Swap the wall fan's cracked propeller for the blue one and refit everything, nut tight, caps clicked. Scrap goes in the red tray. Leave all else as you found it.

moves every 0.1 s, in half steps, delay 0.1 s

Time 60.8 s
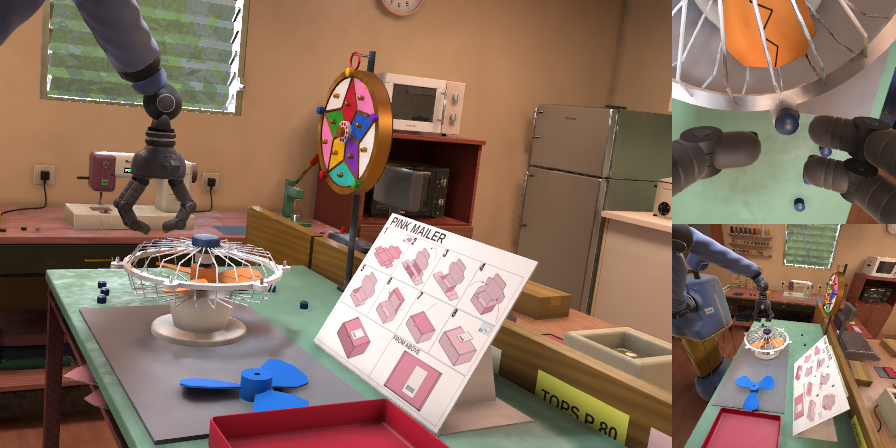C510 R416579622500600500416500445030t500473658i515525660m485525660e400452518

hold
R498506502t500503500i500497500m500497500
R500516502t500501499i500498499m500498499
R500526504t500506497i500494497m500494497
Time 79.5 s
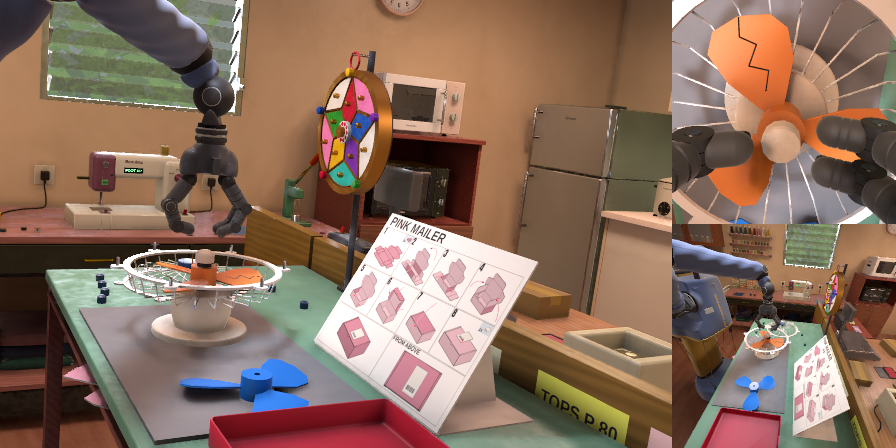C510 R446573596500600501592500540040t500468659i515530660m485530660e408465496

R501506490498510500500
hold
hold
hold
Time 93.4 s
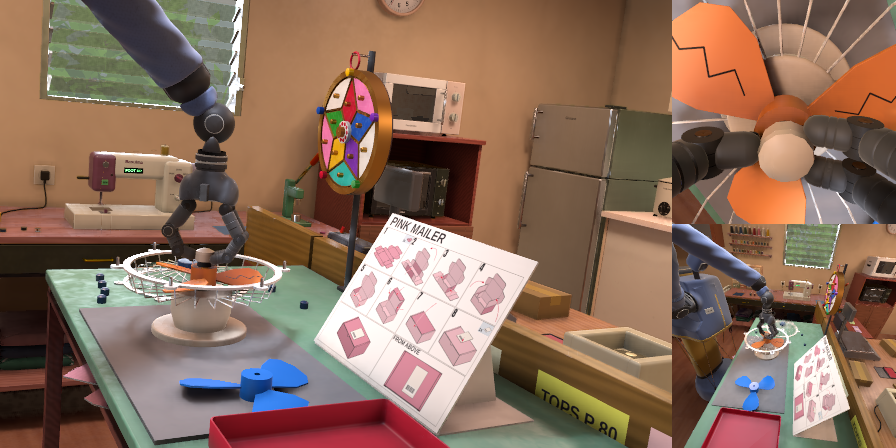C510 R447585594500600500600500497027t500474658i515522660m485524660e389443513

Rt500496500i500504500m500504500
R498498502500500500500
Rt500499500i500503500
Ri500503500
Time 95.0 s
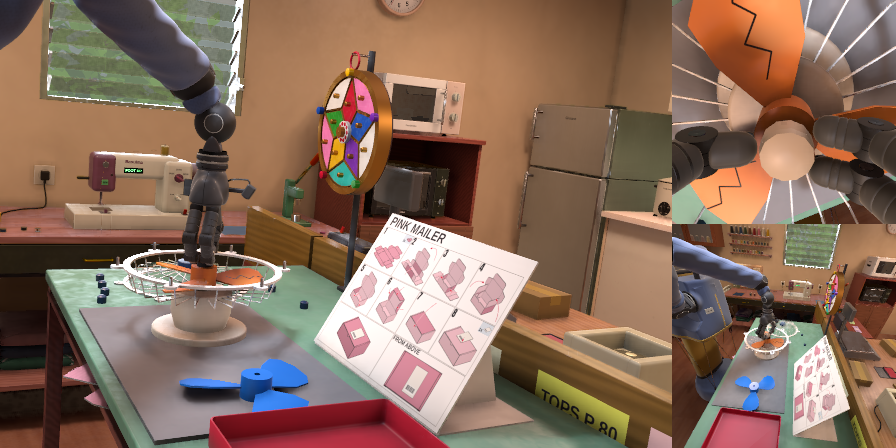C510 R447585595500600500486500401036t500471658i515528660m485528660e405461498

R500496502500600500500
R498498502500600500500
R498500500500596500500e517524491
R498498500500592500500
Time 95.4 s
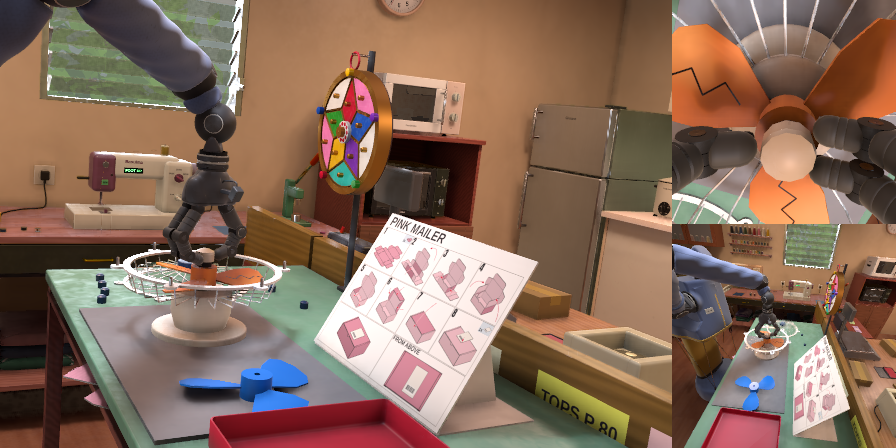C510 R447585594500600500423500436036t500471658i515528660m485528660e409467496

R498496500500590500500e506508498
R498498500500594500500e504506498
R498496502500598500500
R496498500500598500500
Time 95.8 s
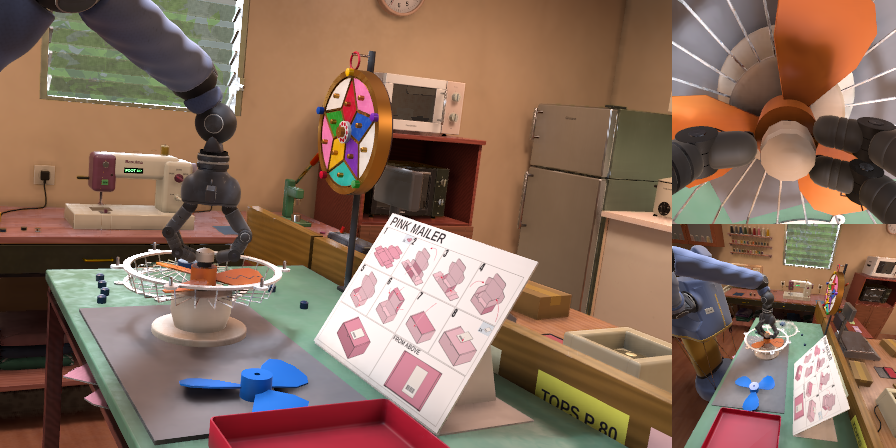C510 R447585594500600500400500499036t500471658i515528660m485528660e410469495

R498498498500600500500e513522491
R496498500500600500500
R496496502500600500500
R496498500498600500500e515522493
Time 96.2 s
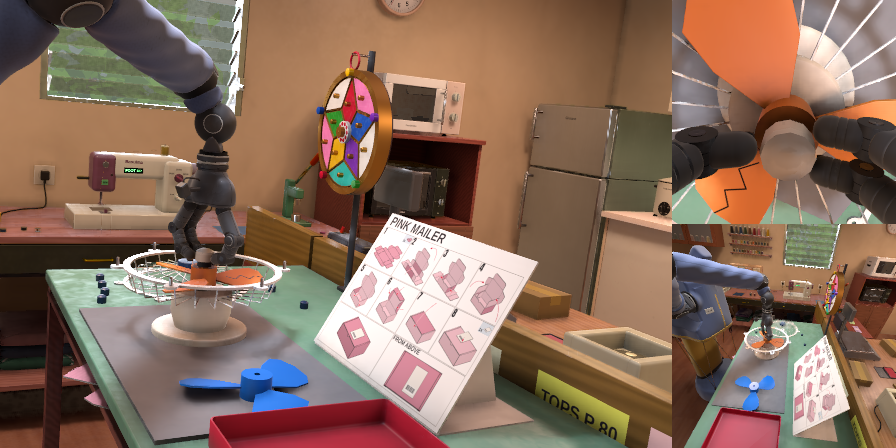C510 R447585594500600501425500566036t500471658i515528660m485529660e412473493

R496498500500598500500
R496498502500596500500e512520495
R496498502500596500500
R496498502500596500500e510520497
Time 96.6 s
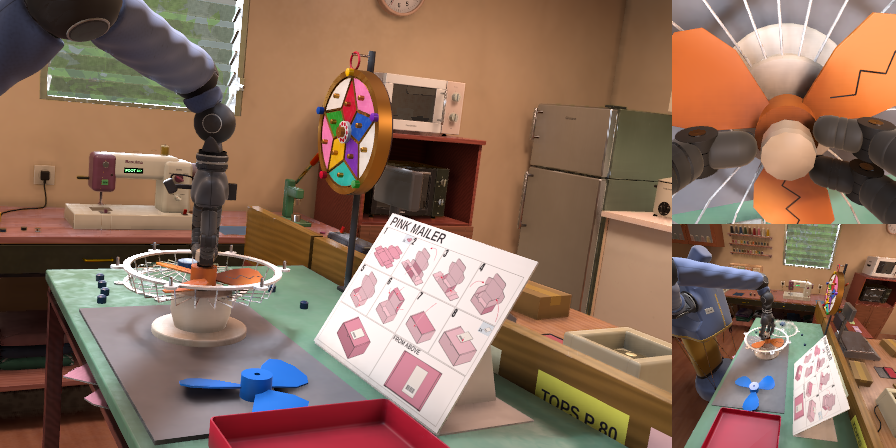C510 R447585593500600500488500599036t500471658i515528660m485529660e415477491

R494498502500596500500
R494496502500596500500
R496498502500596500500e512520497
R498498504500592500500e502502502
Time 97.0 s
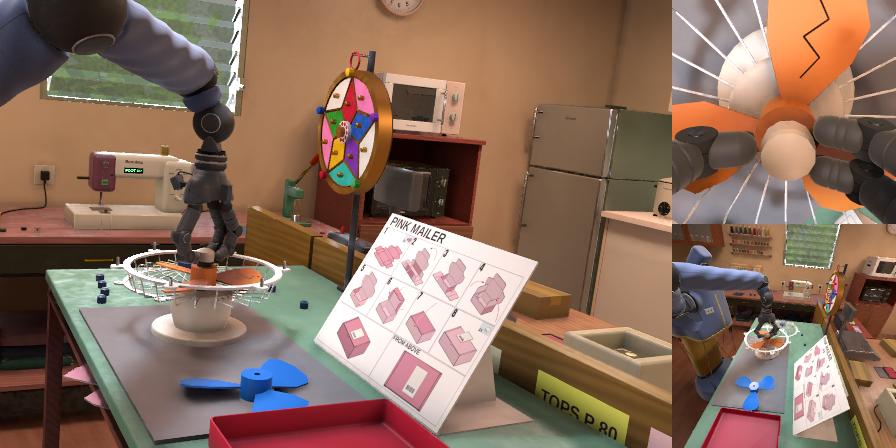C510 R446585593500600500556500583036t500471658i515528660m485529660e417481490

R498498504500584500500e483468509
R496496504500566500500t500505501i500495500m500495500e473454512
R496496502500540498500
R498498502500508498500i500495500m500495500
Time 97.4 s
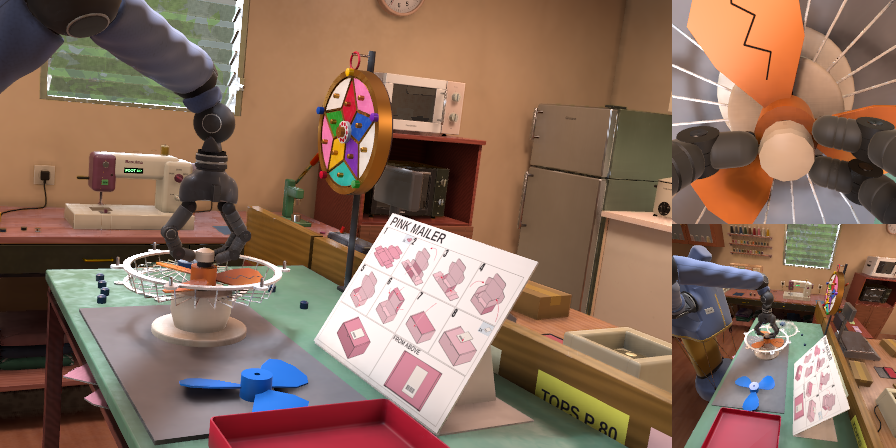C510 R446585594500600500591500542032t500473659i515526660m485527660e414476492

R500498500500470500500t500503500i500495500m500495500e498496500
R498498500500438500500t500500499i500498499m500498499
R498498500500416500500t500504497i500496498m500496498e492486503
R500498498500404500500t500508495i500493496m500493496
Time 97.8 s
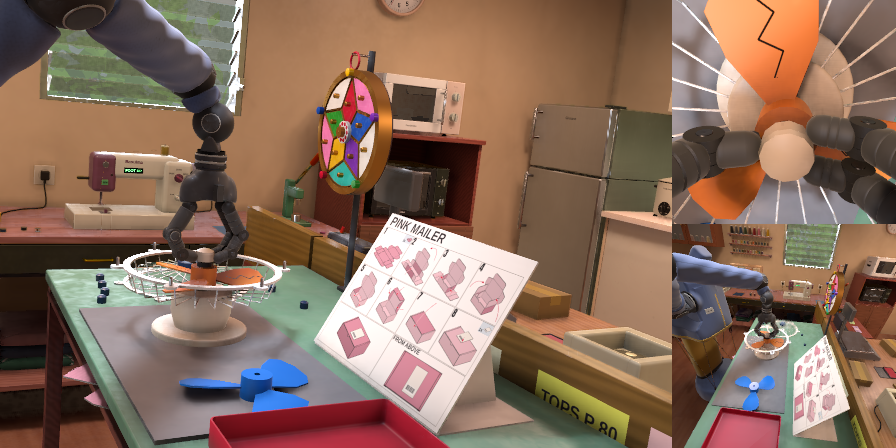C510 R447585594500600500570500571027t500474659i515524660m485523660e412473493

R500496500500400500500m500494497e488482505
R500496500500400500500t500509496i500492497m500492497
R500496500500398500500e487480509
R500496502500400500500
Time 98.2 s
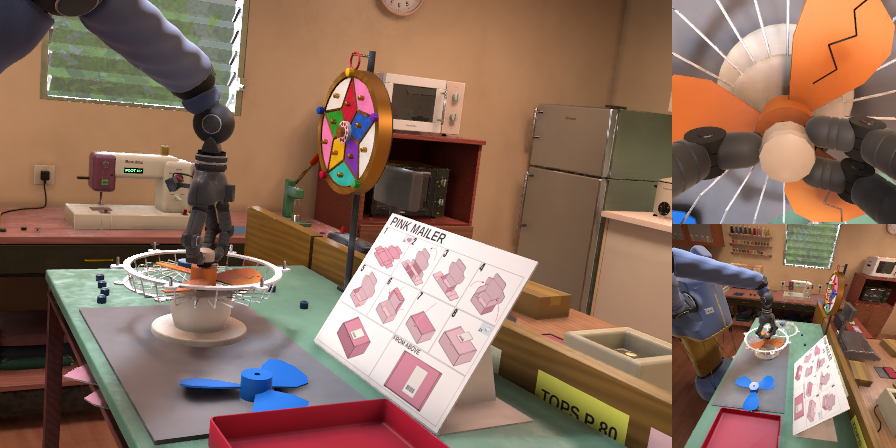C510 R447585593500600500513500599024t500476658i515523659m485522659e410470494

R500496502498400500500i500492497
R500496502498400500500e487480513
R500496502500400500500
R500496502500400500500e485478511
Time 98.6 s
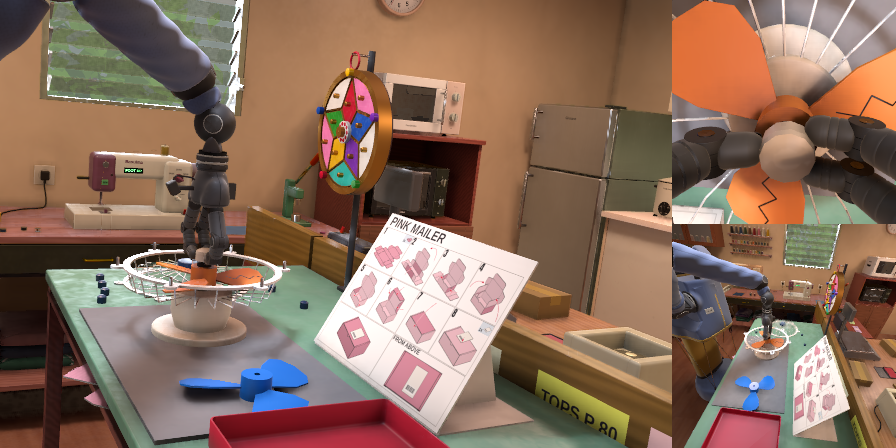C510 R447585594500600500436500577024t500476658i515523660m485522660e406464496

R500496502500398500500
R498496504500400500500e485478515
R498496504500400500500
R498496504500400500500e485478517
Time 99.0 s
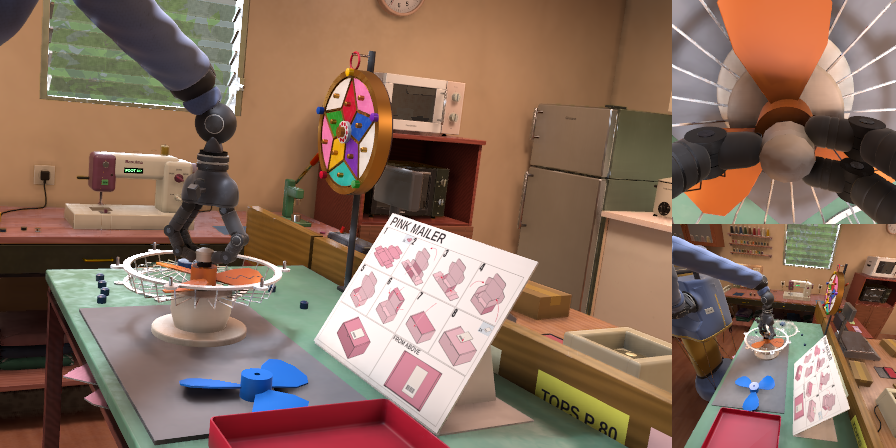C510 R447585594500600500401500513024t500476658i515523660m485522660e403459499

R498496504500400500500
R498496504500400500500e483476519
R498496504500398500500
R496496504500398498500
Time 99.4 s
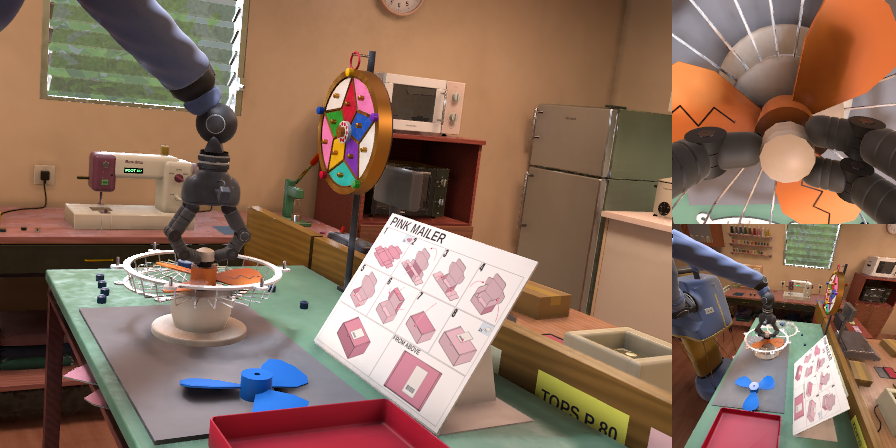C510 R447585594499600500413499451024t500476658i515523660m485522660e400455502

R496496504500400498500e481478519
R496496502500400500500
R496496502500400500500
R496496502500400500500e480478521
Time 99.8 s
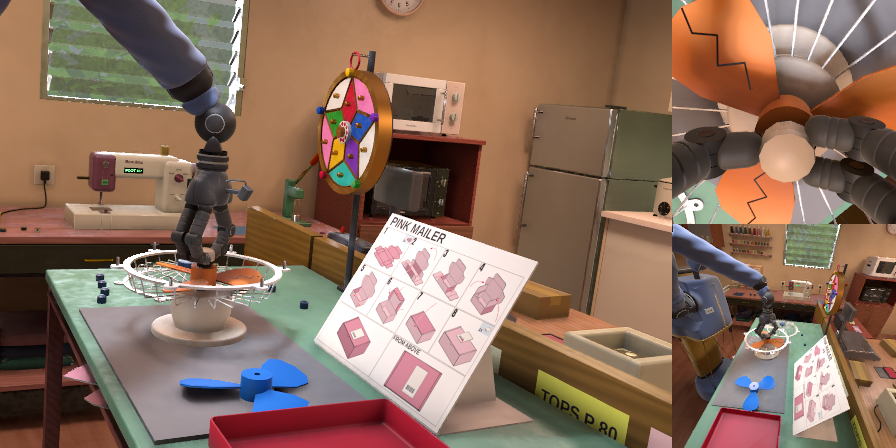C510 R447585594500600500469500405024t500476658i515523660m485522660e395450507

R496496502500400500500
R496496502500400500500
R496496500500400500500e478478524
R496498500500400500500
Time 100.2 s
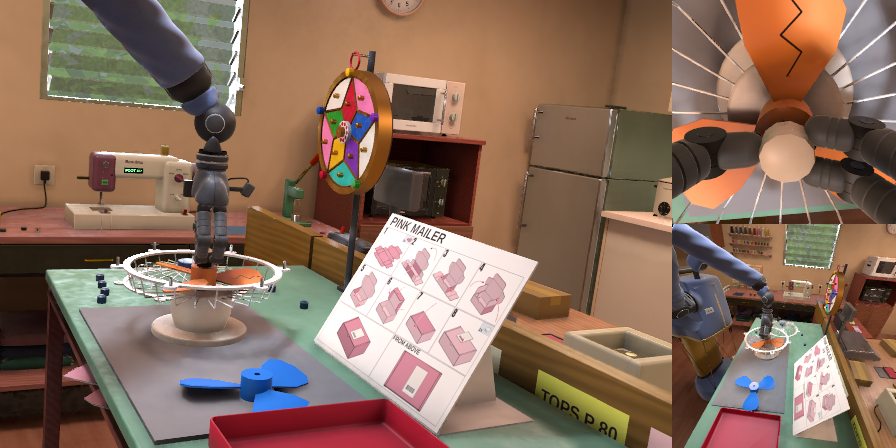C510 R447585594500600500541500409024t500476658i515522660m485522660e391445511

R496498500500400500500
R496496500500400500500e478482524
R496496500500406500500e491492511
R496496500500416500500e517516481
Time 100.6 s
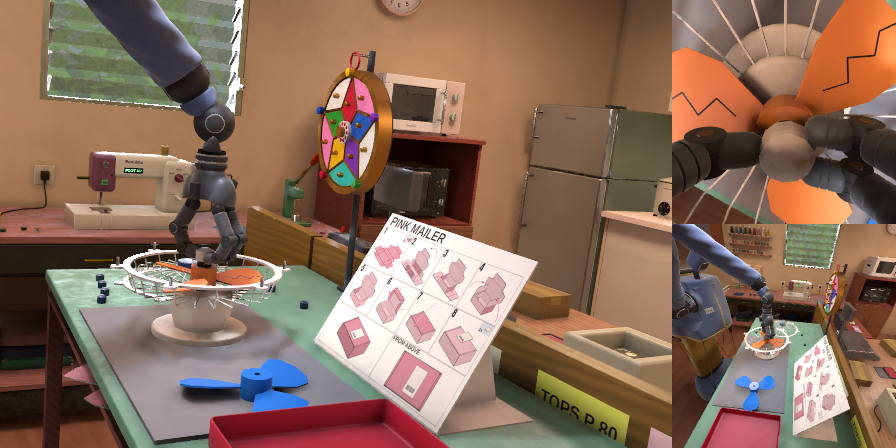C510 R446585594500600500594500467024t500476658i515522660m485522660e385439517

R498496500500438500500t500504498i500496498m500496498e533530462
R498498500500466500500t500499500i500499500m500499500e528526470
R496498500500486500500t500499500i500501500m500501500
R496496502t500498500i500503500m500503500
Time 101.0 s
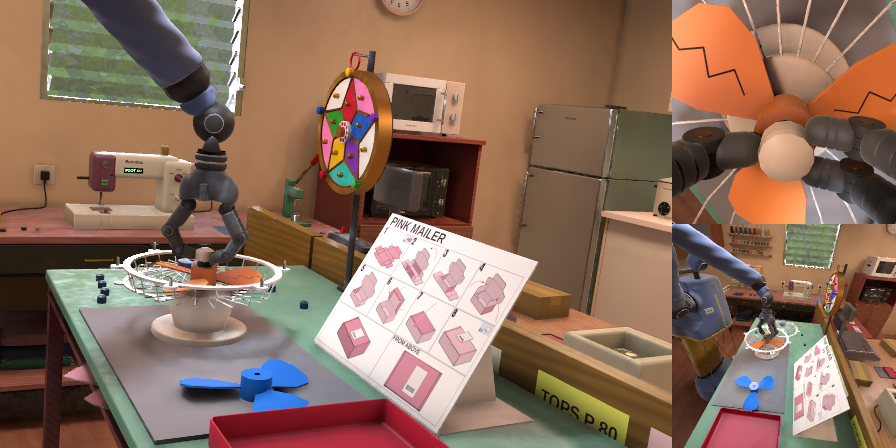C510 R447585594500600500600500498026t500474658i515523660m485523660e389443512

Rt500497500i500504500m500504500
Rt500496500m500504500
Ri500503500
Rt500499500
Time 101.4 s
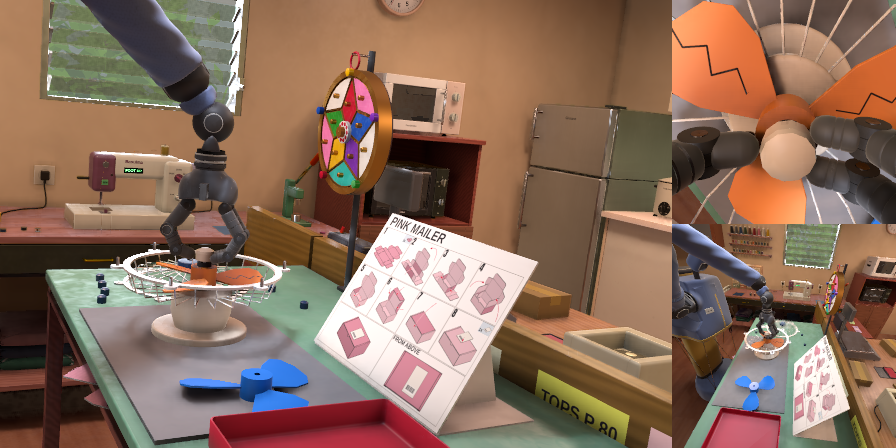C510 R446585594500600500600500498033t500471658i515527660m485526660e389443512

R498498502500516500500m500501500e526524480
R498498504500542500500m500501500e554556450
R500500502500566500500e560566446
R500498500500586500500
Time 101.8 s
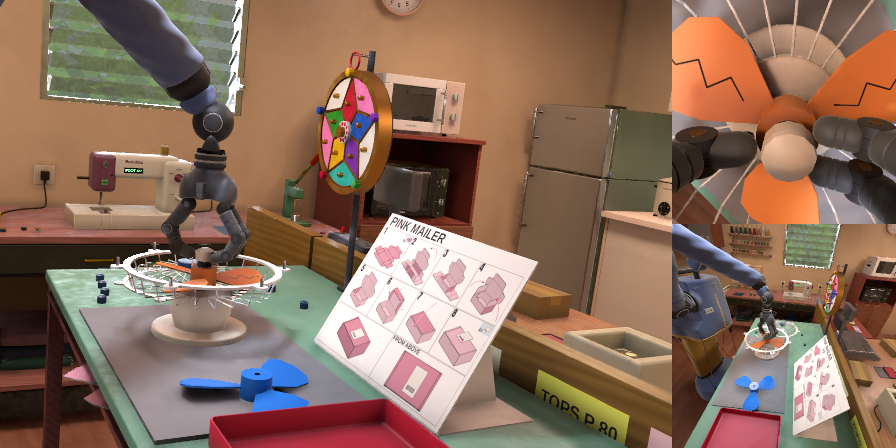C510 R446585594500600500597500477035t500471658i515528660m485528660e394448507

R498496504500596500500
R495496508498600498500
R498498504498600500500e525526490
R500498502500600500500
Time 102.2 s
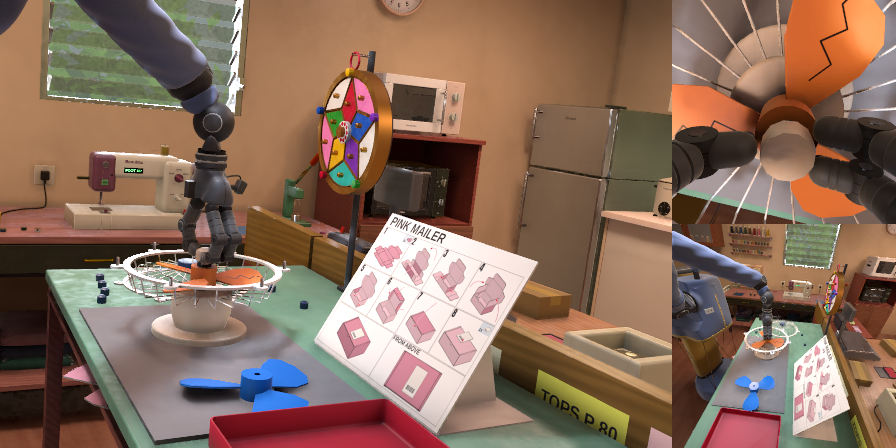C510 R446585594500600500559500420035t500471658i515528660m485528660e401457501

R500498502500600500500e521526486
R500498502500600500500
R500498502500600500500
R500498502500600498500e519524489
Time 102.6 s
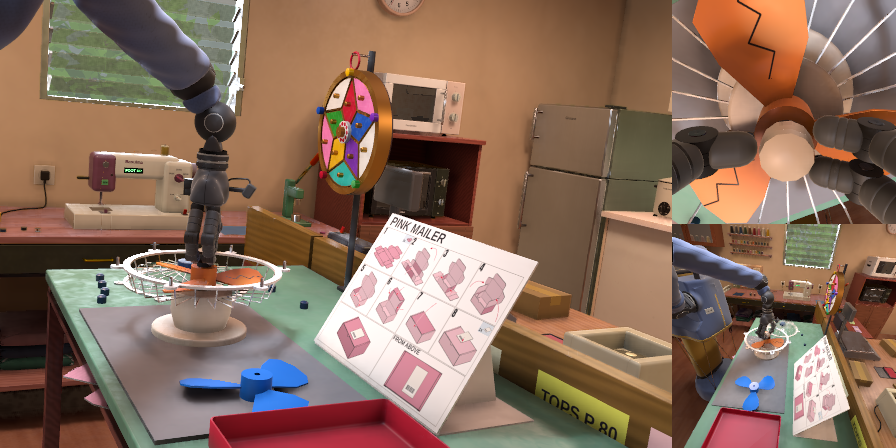C510 R447585594500600500481500402035t500471658i515528660m485528660e406463497

R500498500500600498500
R498496502500600500500
R498498500500598500500e517524493
R498498500500594500500
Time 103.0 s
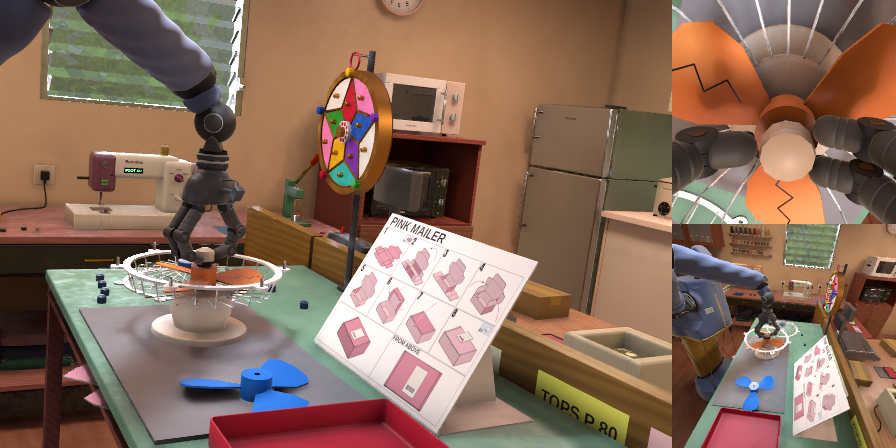C510 R447585594500600500426500433035t500471658i515528660m485528660e409467496

R498498500500590500500e506510498
R498498500500592500500e504506500
R498496502500596500500
R496498500500600500500e515524491
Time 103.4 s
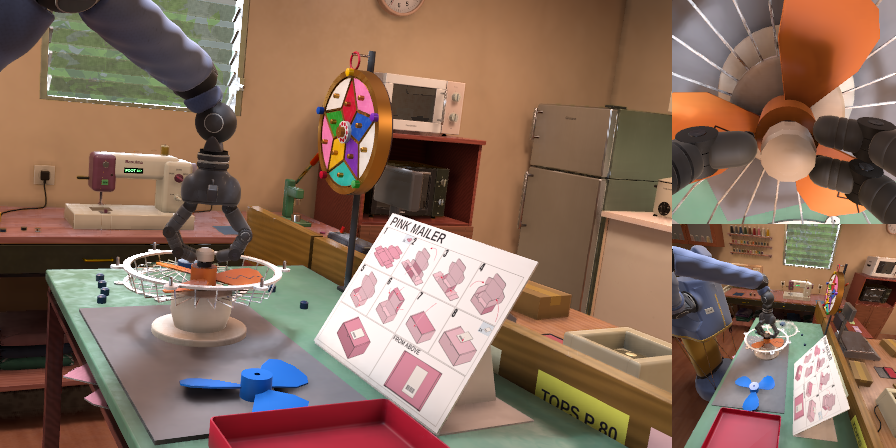C510 R447585594500600500400500504035t500471658i515528660m485528660e410470494

R498498500500600500500
R496498500500600500500
R496498500500600500500e515522493
R496498500500600500500
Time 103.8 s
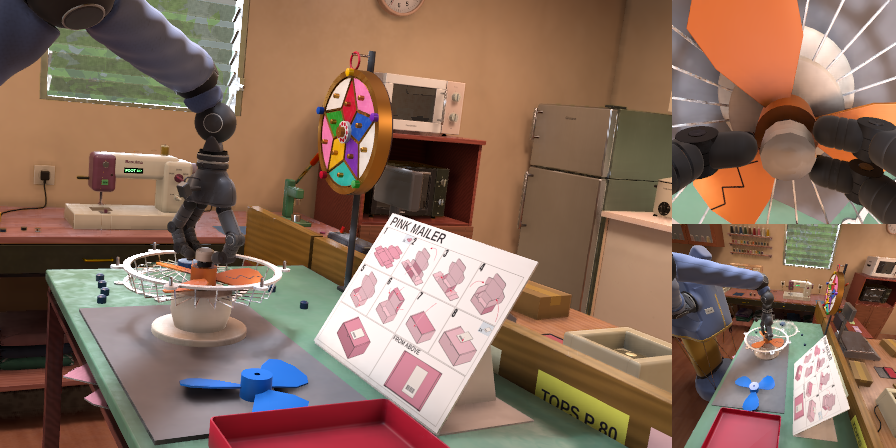C510 R447585594500600500423500564035t500471658i515528660m485528660e413474492

R496498502500598500500e512520495
R496498502500598500500
R496496502500596500500e510520497
R496498502500596500500
